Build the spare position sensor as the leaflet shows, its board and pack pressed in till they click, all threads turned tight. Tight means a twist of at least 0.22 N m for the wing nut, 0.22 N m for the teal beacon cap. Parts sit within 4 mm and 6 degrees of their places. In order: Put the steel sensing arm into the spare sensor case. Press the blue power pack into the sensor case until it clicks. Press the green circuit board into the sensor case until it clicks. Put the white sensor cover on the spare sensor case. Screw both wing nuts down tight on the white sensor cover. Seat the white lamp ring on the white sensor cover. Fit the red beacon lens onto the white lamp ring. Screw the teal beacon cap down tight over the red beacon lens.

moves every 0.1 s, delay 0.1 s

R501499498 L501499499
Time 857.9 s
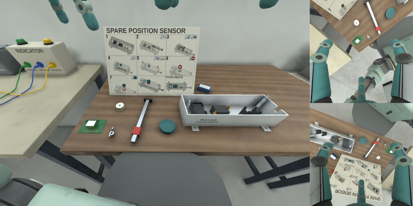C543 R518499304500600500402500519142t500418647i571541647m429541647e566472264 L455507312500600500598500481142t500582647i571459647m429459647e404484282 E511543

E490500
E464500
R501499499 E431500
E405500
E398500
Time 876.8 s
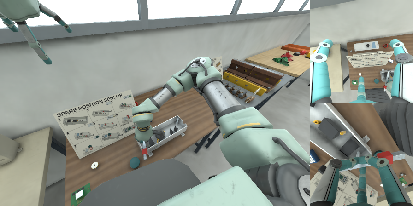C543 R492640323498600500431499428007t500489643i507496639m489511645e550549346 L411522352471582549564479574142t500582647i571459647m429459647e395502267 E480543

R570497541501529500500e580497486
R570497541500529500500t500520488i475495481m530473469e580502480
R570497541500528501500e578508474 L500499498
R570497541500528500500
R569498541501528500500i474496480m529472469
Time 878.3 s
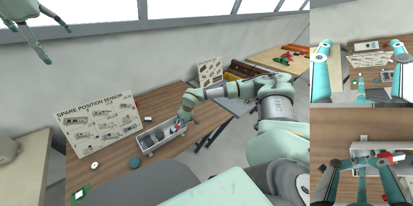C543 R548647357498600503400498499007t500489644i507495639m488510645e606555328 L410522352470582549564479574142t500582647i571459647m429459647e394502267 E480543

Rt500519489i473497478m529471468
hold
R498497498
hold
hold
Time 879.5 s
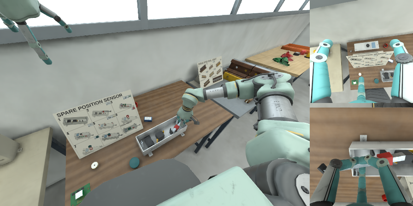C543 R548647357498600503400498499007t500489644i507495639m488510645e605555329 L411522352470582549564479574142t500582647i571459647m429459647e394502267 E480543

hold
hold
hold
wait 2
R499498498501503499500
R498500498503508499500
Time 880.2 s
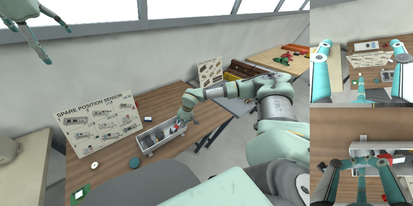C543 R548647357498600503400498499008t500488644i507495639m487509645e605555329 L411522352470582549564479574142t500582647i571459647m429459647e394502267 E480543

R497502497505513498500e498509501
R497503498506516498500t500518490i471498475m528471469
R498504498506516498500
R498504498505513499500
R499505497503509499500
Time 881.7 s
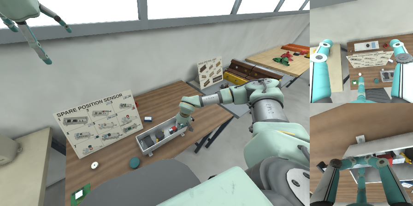C543 R547655357503599511403500523008t500488644i506495639m487509645e603562330 L411522352470582549564479574142t500582647i571459647m429459647e394502267 E480543

Rt500516491m528471469
hold
R500499498
R500500498t500512494i475497479m526477477 L499500497t500496500i496502500m504502500
R500499498t500504498i491499495m509491495 L500508492499501499500t500488500i489506500m510506500
R500497498t500499500i501500500m499500500 L500519485498501498500t500488500i490506500m510506500
R500488498t500498500i502501500m498501500 L499535475496502497500t500490500i491506500m509505500
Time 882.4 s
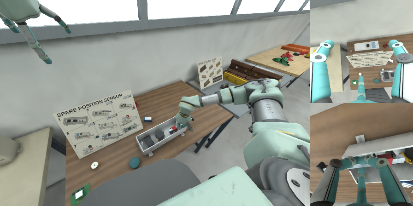C543 R547655357503599512403500522008t500488644i507495639m487509646e603562330 L411523352471582549564479574136t500576647i566462647m434462647e394502267 E480543

R500476499t500497500i502502500m498501499 L499548466495503496500t500494500i491506500m509505500
R497464500500499500500t500497500i503502500m497501499 L498558459493505496500t500495500i490505500m510506500
R492459501500498500500t500487501i514512504m489505500 L499562456492505495500t500495500i490505500m509505500
R482467505499494500500t500478502i522519506m482509501 L499565454492505495500t500494500i490505500m510506500
R471480511498489500500t500473502i527522506m478512501 L500566454492505495500t500493500i490506500m510506500
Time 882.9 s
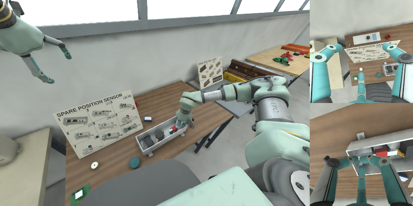C543 R546646358503599512402500522020t500480645i513499640m481512645e605558329 L411542339477586545567481572104t500564647i550471647m449471647e381512261 E480543

R455494519497483500500i520516504 L500566455491506495500t500492500i490506500m510506500
R442503525496479500500m491505500e443499533 L500566455491506495500t500491500i496503500m509505500
R433508528496476500500i505505500 L500566455491506496500t500491500i496503500m504502500
R429509529496474500500 L500566455491506496500t500492500i497502500m503502500
R428509529497474500500t500499500 L500566454491506496500t500499500i498501500
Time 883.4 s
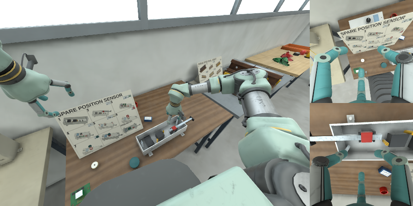C543 R529643365501600508400501499076t500454647i539522647m460523646e589555339 L411569322486592536571485569077t500551647i540477647m462478647e369528253 E480543

R428509529497474500500 L501565454491506496500t500490498i485509496m516509496
R430509528497474500500 L501565454491506497500t500496500i499501500m501500500
R434509527497475500500 L502565455491506497500t500498500i500499500m499499500
R444508522497479499500 L502566455491506497500t500500501i506496501m493496501
R457505517498484500500 L502566455491506497500t500499500
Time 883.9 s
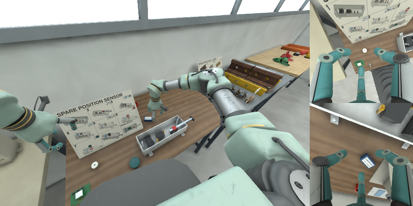C543 R500647378500600502407501464078t500453647i540523646m460524646e558560346 L412596303492597525576490564064t500543647i533481646m467481646e363543243 E480543

R474502510499490500500 L502566455491507498500
L502565455491507498500
L503565455491507498500
L503565455490507498500
L503564456491506499500
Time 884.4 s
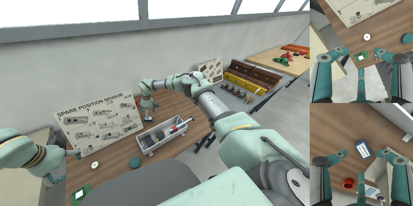C543 R489649382500600500413500450078t500453647i540523646m460524646e544563346 L412624285497599513582494558068t500542647i536479646m464479646e360557233 E480543

L502561459491506499500
L502551465493505499500
R501499499 L501539473494504499500
L501523482
L501511491
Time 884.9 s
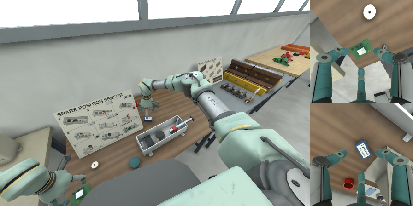C543 R489649382500600500413500450078t500453647i540523646m460524646e544563346 L413647270500600501586499551068t500542647i536479646m464479646e360568227 E480543

hold
hold
L502499499500501500500
R501499499
hold
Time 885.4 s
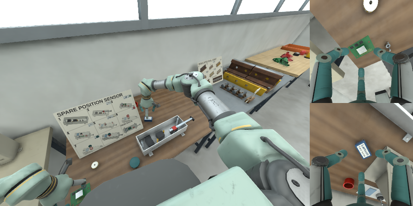C543 R489649382500600500413500450078t500453647i540523646m460524646e544563346 L412650267500600500586500550068t500542647i536479646m464479646e360570226 E480543

hold
hold
R502499499
R504499499 L501499501
R504499500
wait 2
R502499499
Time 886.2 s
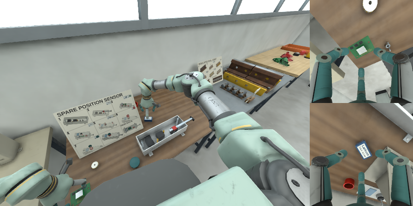C543 R489649383500600500413500450078t500453647i540523646m460524646e544563346 L412651268500600500587500550068t500542647i536479646m464479646e360570227 E480543

hold
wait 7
R502506498t500505500i496497500m504497500
R502515498500501500500
R502526498500502500500t500505500i496497500m504497500
R502531498500503500500t500505500i496498500m504498500
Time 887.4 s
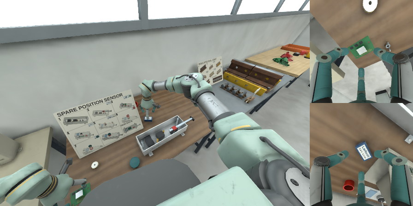C543 R490652383500600500413500451070t500457647i537521646m463521647e544565346 L412651268500600500587500550068t500542647i536479646m464479646e360570227 E480543

R502530499t500505500i496498500m504498500
R502524499t500504499i496498499m504498499
R502515499t500502500i498499500m502499500
hold
hold
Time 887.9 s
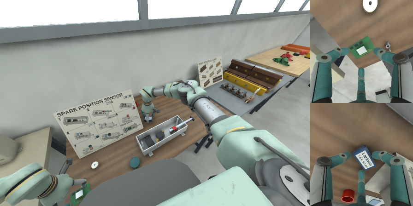C543 R490662382500600500412500453059t500463647i533519646m467519646e542573344 L413651268500600500587500550068t500542647i536479646m464479646e360570227 E480543

hold
hold
Rt500509500i493496500m507496500
Rt500512500i490494500m510494500
Rt500506500i490495500m509495500
Rt500500499i502501500m505498500
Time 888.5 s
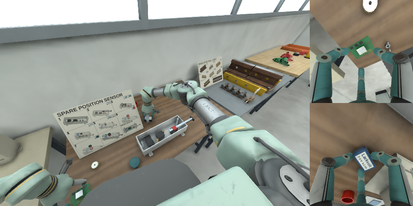C543 R490663382500600500412500453047t500470647i529517647m473515647e541573344 L412651268500600500587500550068t500542647i536479646m464479646e360570227 E480543

Rt500504499i497498499m503499499
Rt500509497i491495496m507497497
Rt500512497i485491495m511495496
Rt500511496i483490494m512494495
Rm511496496
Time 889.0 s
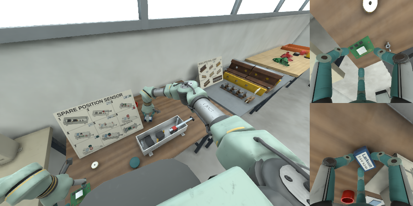C543 R490663382500600500412500453041t500474646i529518647m476512646e541573344 L412651268500600500587500550068t500542647i536479646m464479646e360570227 E480543

Ri486489495m510499497
Rt500508497
Ri486488495m509500498
hold
Rm509501497
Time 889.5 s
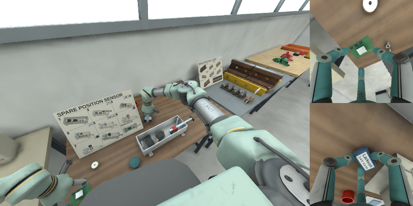C543 R490663382500600500412500453040t500475646i529518647m478511645e541573344 L413651268500600500587500550068t500542647i536479646m464479646e360570227 E480543

R501497498
R501487498
R502474498t500509497i484490494m508496496
R502455499501499500500
R502440497500497500500
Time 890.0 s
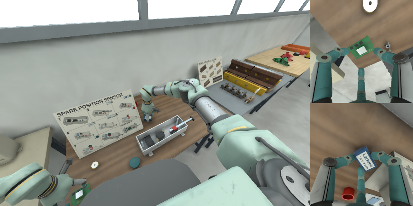C543 R490658382500600500412500453039t500475646i529518647m479510645e542571345 L413651268500600500587500550068t500542647i536479646m464479646e360570226 E480543

R502433490500490500500
R502436481499480500500m508499498
R502452470499466500500
R502469461499455500500
R503486453499445499500
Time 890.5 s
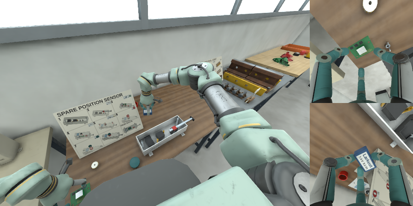C543 R490636376500600500426500432038t500476646i529518647m479509644e549554347 L412651268500600500587500550068t500542647i536479646m464479646e360570227 E480543

R503495448499439499500i486488494m509500497
R503499445499436499500e505486499
R502501444498434499500e500487499
R502501443499434499500e495487499
R503502443499434498500e493489499
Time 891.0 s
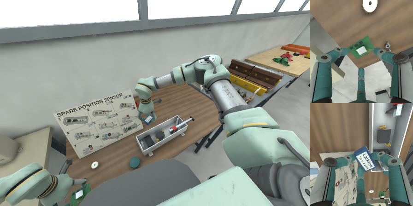C543 R490634356502600500504500400038t500476646i529518647m479510644e554547346 L412651268500600500587500550068t500542647i536479646m464479646e360570227 E480543

R503504445499435498500e489490499
R503508448500439498500i485488494m508501498e485493499
R503520456500448499500e483504500
R502532465500459499500e481515501
R502538477499474500500e483525501
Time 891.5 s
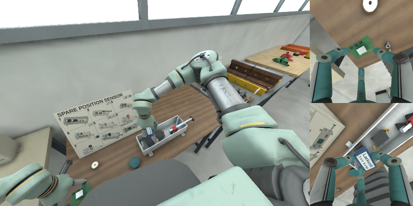C543 R491639335503600503577499436038t500476646i530518647m480510644e549543346 L412651268500600500587500550068t500542647i536479646m464479646e360570227 E480543

R502536487499486500500e487525501
R502525495
hold
hold
hold
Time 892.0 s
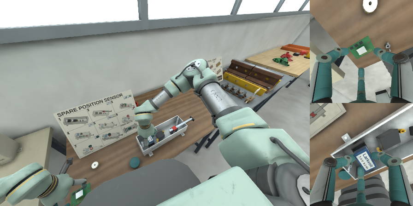C543 R491650331503600502587498451038t500476646i530518647m480510644e545551346 L413651268500600500587500550068t500542647i536479646m464479646e360570227 E480543

hold
hold
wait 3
R500501500501499505500m509501497
R499503500501499510500
R500504500501499513500
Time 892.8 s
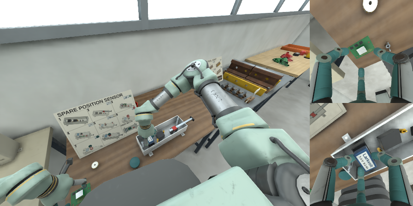C543 R491651331501600503587500451038t500476646i530518647m480510644e545552347 L413651268500600500587500550068t500542647i536479646m464479646e360570227 E480543

R502504500501499512500i483490494m507497497
R503503499501499509500
hold
R502500498499500502500
R502500498498500499500
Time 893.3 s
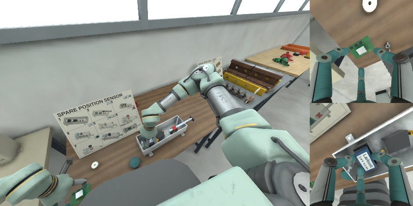C543 R491653331488599504587512452038t500476646i529519647m479509644e554556347 L412651268500600500587500550068t500542647i536479646m464479646e360570227 E480543

R502501499496500498500i485488494m508499497
R502500500495500496500
R501501501497500495500
R501501501499500493500m508501498
R500503500502500491500
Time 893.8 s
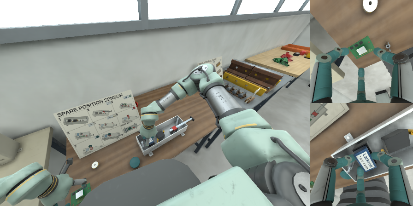C543 R491653331492600499587506452037t500476646i529518647m480508644e553556347 L412651268500600500587500550068t500542647i536479646m464479646e360570227 E480543

R499504499504500490500
R499504498504500492500
R500505499503500495500
hold
hold
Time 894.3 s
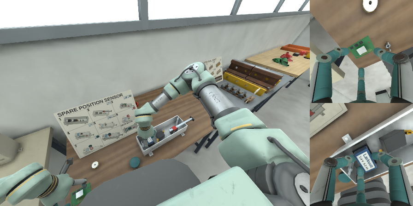C543 R490654332502600503588499452036t500478645i530519647m481509643e544554347 L413651268500600500587500550068t500542647i536479646m464479646e360570227 E480543

R502503499t500505498i485487495m507502499
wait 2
R503503499500497500500t500512495i476482489m516498494
R503503500500494500500t500520490i466476480m525492486
R503504499501493500500t500521489i464476479m527492485
R503504499502493501500i464475479m526494486
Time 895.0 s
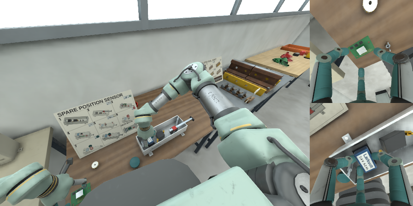C543 R490654332503600503589499455032t500480644i529519647m483505642e543554347 L412651268500600500587500550068t500542647i536479646m464479646e360570227 E480543

R503507498503495500500t500518491i466474480m523500489
R503510498505497500500m522503490
R503513498506499499500i467472480m521506492
R503515497506500499500
R504516497506500499500i465476480m518498490
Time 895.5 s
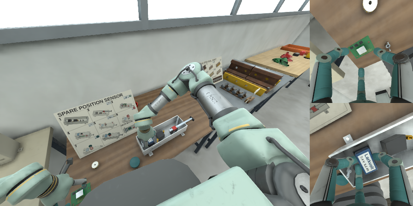C543 R490656332503599510591502460027t500483643i529521646m487499639e541554347 L412651268500600500587500550068t500542647i536479646m464479646e360570228 E480543

R504517497506500500500
R504517497
Rm515501493
hold
hold
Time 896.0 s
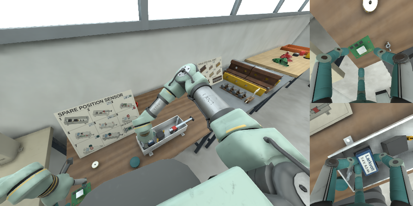C543 R490657332503598518592505460025t500485641i528522645m490496637e538555347 L413651269500600500587500550068t500542647i536479646m464479646e360570228 E480543

hold
R506507498t500507497i481486494m507500497
R506500498t500501500i499500500m501500500e501498501
R506489498t500499500i501501500m499501500
R506475498t500498500i502501500m497502500
R509455499t500498499i502502500m497503500
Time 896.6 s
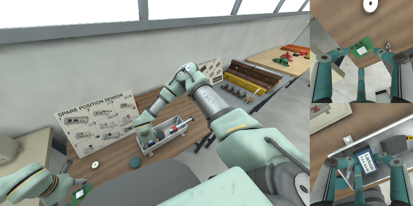C543 R491656331503599516592504460030t500481643i530523646m489496638e538555346 L413651268500600500587500550068t500542647i536479646m464479646e361570227 E480543

R515440499t500491501i506502500m488510504
R528439498499500500500t500486503i505499500m484515507
R543448497497500500500t500487504i503497501m485515507
R560465497496500500500t500492503i499496501m491512505e573477495
R573479497496500501500i497496500m495507502e591497491
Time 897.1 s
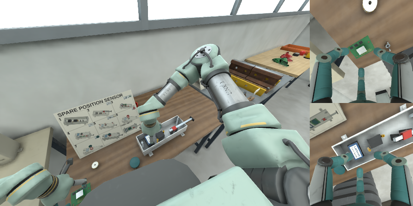C543 R500635331503599515592504460054t500467645i535522646m473512645e549539346 L413651268500600500587500550068t500542647i536479646m464479646e360570227 E480543

R581490497495500501500t500498501m497504501e603513484
R584494497495500501500i498498500e609520474
R585496496495500501500t500499500m499502501e611527461
R585496496496501500500e609532448
R585497495496501500500i500499500e603532435
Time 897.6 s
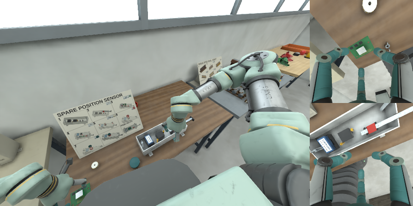C543 R531631330501600508592503460057t500464647i532519647m469518647e589541337 L412651268500600500587500550068t500542647i536479646m464479646e360570227 E480543

R584497496496500500500e593529425
R583497496496500500500e580528419
R579497496496500500500
R567497497496500500500
R552498497
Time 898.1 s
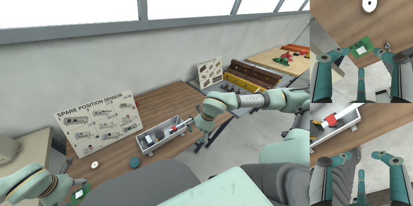C543 R564630329500600502591501459057t500464647i532518647m468518647e626553308 L412651268500600500587500550068t500542647i536479646m464479646e359570227 E480543

R532498498
hold
hold
hold
R500499499500500500500
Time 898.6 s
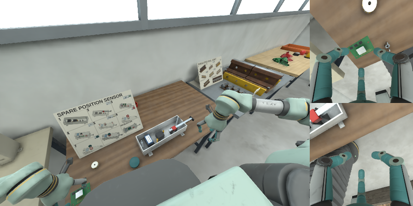C543 R575630329500600500591500459057t500464647i532518647m468518647e635557293 L412651268500600500587500550068t500542647i536479646m464479646e359570227 E480543

hold
hold
hold
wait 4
R498498498
hold
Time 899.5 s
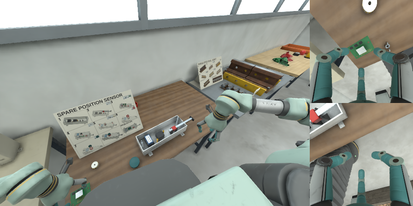C543 R575630328500600500591500459057t500464647i532518647m468518647e635557293 L412651268500600500587500550068t500542647i536479646m464479646e359570227 E480543

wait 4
R500499499
hold
hold
L501506499500499500500t500492500i493504500m507504500
L501515499t500496500i496503500m504502500
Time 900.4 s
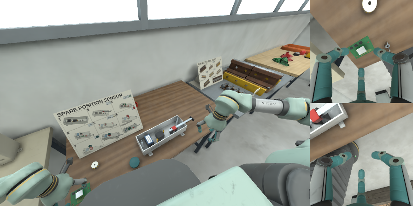C543 R575630328500600500591500459057t500464647i532518647m468518647e635557294 L412651268500600500587500550067t500542647i536479646m464479646e359570227 E480543

L502526498t500487497i484510496m516510496
L501532499500499500500t500495500i496502500m504502500
L501531498t500498501i500500501m500500501
L501525499t500490497i488506496m512507496
L501515499t500499500i500500501m500500501
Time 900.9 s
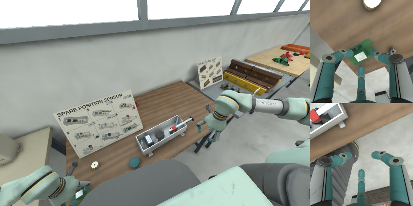C543 R575630328500600500591500459057t500464647i532518647m468518647e635557294 L413662268500600500586500551047t500532646i527484646m473484646e361575229 E480543

L501507499t500502501
Lm493496502
hold
hold
hold
hold
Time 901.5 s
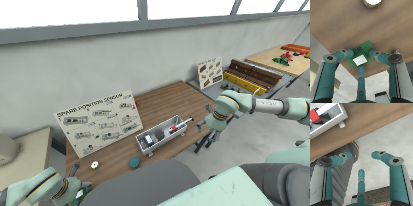C543 R575630328500600500591500459057t500464647i532518647m468518647e635557294 L413665268500600500586500551047t500532647i527485647m473484646e361577230 E480543

L499499499
L498499498
hold
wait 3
Lt500491500i492504500m507504500
Lt500488500i489506500m510506500
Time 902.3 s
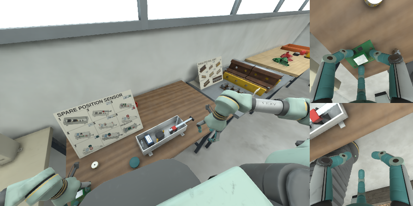C543 R575630328500600500591500459057t500464647i532518647m468518647e635557294 L412665268500600500586500551047t500532647i527485647m473484646e361577229 E480543

Lt500489500m510506500
Lm504502500
Lt500499499i498501499
Lt500490495i487508493m512507494
Lt500483491i478513486m522513487
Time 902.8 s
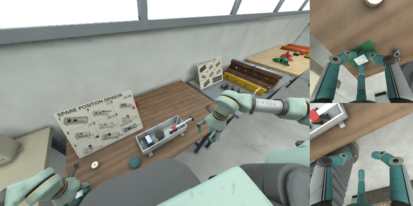C543 R575630328500600500591500459057t500464647i532518647m468518647e635557294 L412665268500600500586500551026t500520647i518489647m480489647e361577229 E480543

Lt500481491i476514485m523513486
Lt500481490i476514484m524513485
Lt500480490i474514484m525514484
Lt500481490i475514484
hold
L500497499t500482491m525513485
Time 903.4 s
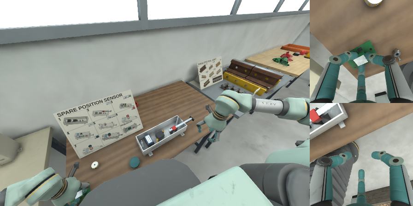C543 R575630328500600500591500459057t500464647i532518647m468518647e635557294 L412665268500600500586500551022t500518646i516491646m482490646e361577229 E480543

L501487500
L503474502i476513485m524513485e498487504
L513462509e499484517
L525456518
L541461530
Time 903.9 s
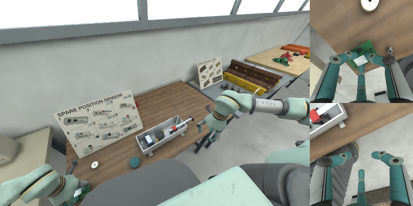C543 R575630328500600500591500459057t500464647i532518647m468518647e635557294 L415657270500600500586500551022t500518646i516491646m482490646e361574230 E480543

L553470540
L562479546
L565485549
L567487549
L568488550
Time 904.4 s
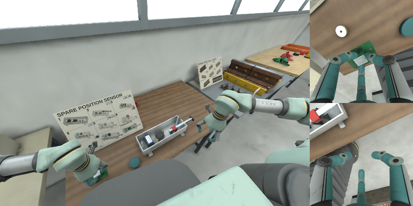C543 R575630328500600500591500459057t500464647i532518647m468518647e634557293 L436646287500600500586500551022t500518646i516491646m482490646e370575259 E480543

L568488550501500500500
L568489549
L567489549
L567489549
L566489550t500483491m524512485
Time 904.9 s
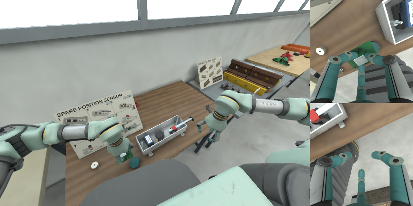C543 R575630328500600500591500459057t500464647i532518647m468518647e634557293 L463642307499600500586501551022t500518646i516491646m482490646e394576288 E480543

L566489550
L567489550
L567489550
L566492549
L564497547t500482491i475513485m525512485e578498516
